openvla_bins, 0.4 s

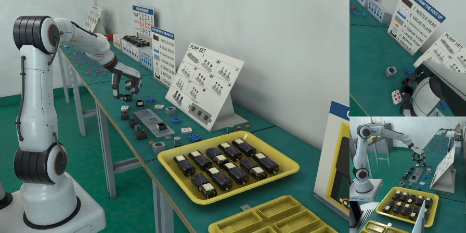R -217 -85 1466, 1 91 41, 79 -26 56, 14, tips 24 41 154, 25 90 156, 9 64 89, -15 60 80, -31 60 72. Base. Camera 585, -2 -91 -42

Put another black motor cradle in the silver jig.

179 146 86 126 157 143 0 128 128 128 128 128 128 128 128 128 128 128 128 128 128 128 128 128 128
